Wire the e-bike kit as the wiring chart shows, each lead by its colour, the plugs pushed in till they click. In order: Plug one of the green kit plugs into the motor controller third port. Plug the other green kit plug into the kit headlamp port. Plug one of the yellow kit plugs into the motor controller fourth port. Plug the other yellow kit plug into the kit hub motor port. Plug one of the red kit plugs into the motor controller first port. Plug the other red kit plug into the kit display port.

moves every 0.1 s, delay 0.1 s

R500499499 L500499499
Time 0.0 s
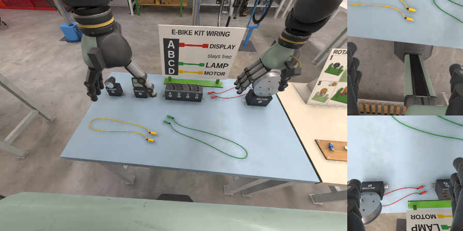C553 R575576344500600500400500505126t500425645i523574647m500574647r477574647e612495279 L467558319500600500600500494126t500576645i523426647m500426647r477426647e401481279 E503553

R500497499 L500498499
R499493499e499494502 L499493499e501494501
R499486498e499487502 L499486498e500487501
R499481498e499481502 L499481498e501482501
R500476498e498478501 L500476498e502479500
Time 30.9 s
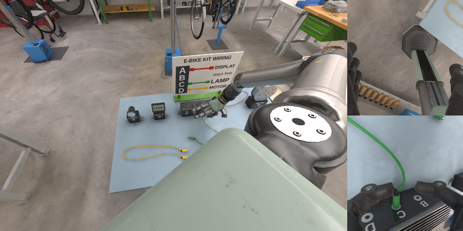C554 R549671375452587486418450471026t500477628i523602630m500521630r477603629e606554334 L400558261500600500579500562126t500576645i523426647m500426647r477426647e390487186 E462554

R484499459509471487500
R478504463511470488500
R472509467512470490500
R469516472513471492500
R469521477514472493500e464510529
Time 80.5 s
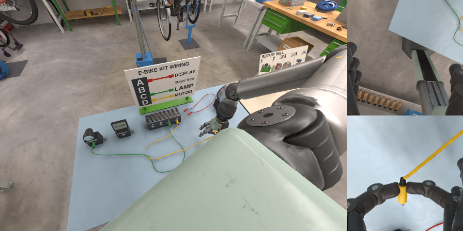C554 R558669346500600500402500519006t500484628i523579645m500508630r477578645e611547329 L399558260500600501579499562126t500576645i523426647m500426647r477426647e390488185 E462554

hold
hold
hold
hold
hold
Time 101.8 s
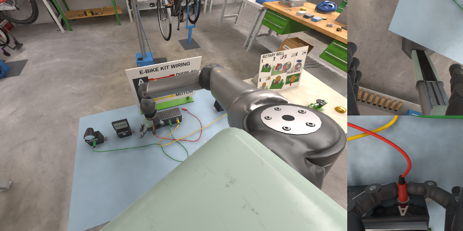C554 R469678358500600502405500468012t500481629i523587642m500510630r477579645e537579356 L400558260500600501579499562126t500576645i523426647m500426647r477426647e391487185 E462554

R512483484t500489501i500513490m500514501r500518488e508486505
R522486480500499500500t500489502i500512491m500512500r500513491e516486505
R532489479500496500500t500489505m500511503r500508493e526491503
R541492484500489500500t500493504i500504497r500505496e535491501
R548494492499481500500t500497502i500504497m500505502
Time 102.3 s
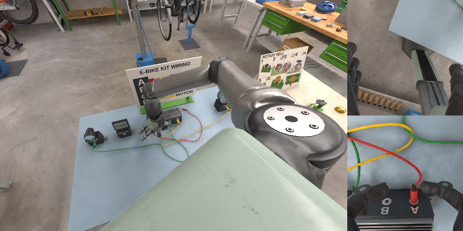C554 R479671350499600503406500465044t500467631i523599633m500529631r477600632e546573358 L400558260500600501579499562126t500576645i523426647m500426647r477426647e391487186 E462554

R551496500499473500500t500500499r500502498
R551498506499466499500
R549499513500463499500
R546499520500462500500r500503497
R543499525499462500500
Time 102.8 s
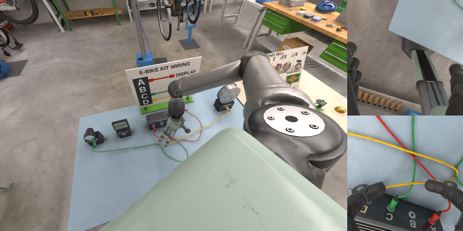C554 R505670352499600502437501422052t500465632i523602630m500534633r477599632e572567355 L400558260500600501579499562126t500576645i523426647m500426647r477426647e391488186 E462554

R539499531499462500500r500504496
R534500537500462500500r500504496
R527501541500463500500
R517505546500467500500
R507509548500472500500
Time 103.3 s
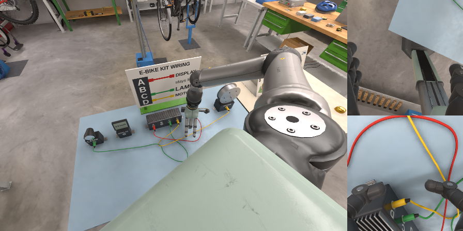C554 R525670370498600500504500400052t500465632i523602629m500534633r477600632e586561349 L400558261500600501579499562126t500576645i523426647m500426647r477426647e390488186 E462554

R497514547501481500500
R490518545501490500500
R487518535501496499500
R487515526
R491510515
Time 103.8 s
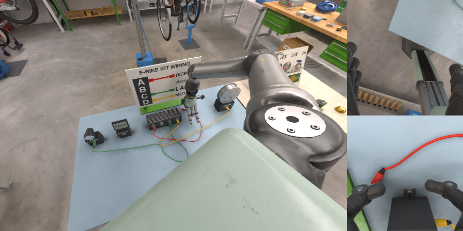C554 R523679395498600499534500406052t500465632i523602629m500534633r477600632e572566355 L400558260500600500579500562126t500576645i523426647m500426647r477426647e391487185 E462554

R495506507
hold
hold
hold
hold
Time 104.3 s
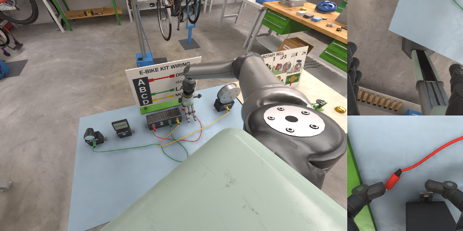C554 R521682400498600500534500406052t500465632i523602629m500534633r477600632e566569356 L400558260500600501579500562126t500576645i523426647m500426647r477426647e391488185 E462554

R499500500
R499502501
R499502502
R498502503
R498503502500500501500
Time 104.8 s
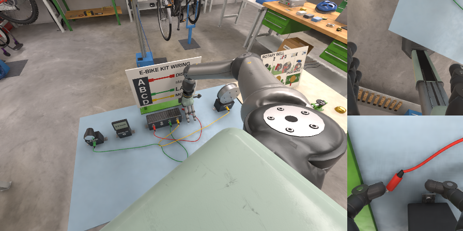C554 R520683401498600500534500406052t500465632i523602629m500534633r477600632e565569356 L400558260500600500579500562126t500576645i523426647m500426647r477426647e391487185 E462554

R500504500
R501504499
R500505499
R500505498
R500504498
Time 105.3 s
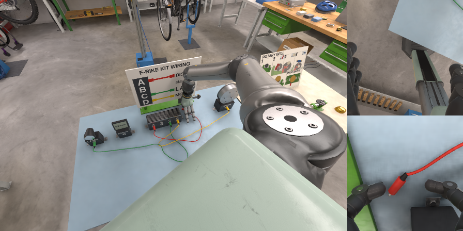C554 R520685402498600500534501406052t500465632i523602629m500534633r477600632e563571356 L400558260500600500579500562126t500576645i523426647m500426647r477426647e391487185 E462554

R500504499
R500503499
R500498498
hold
hold
